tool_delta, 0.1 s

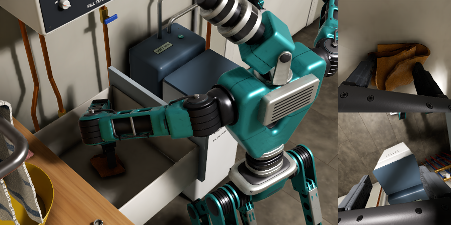R 263 1023 1413, 0 100 0, -84 0 -54, 94. L -206 1382 1148, 8 97 -23, 32 -25 -91, 74. Camera 2041, 0 71 71, 100 0 0

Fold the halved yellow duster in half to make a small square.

R499500500 L500496501497501498499
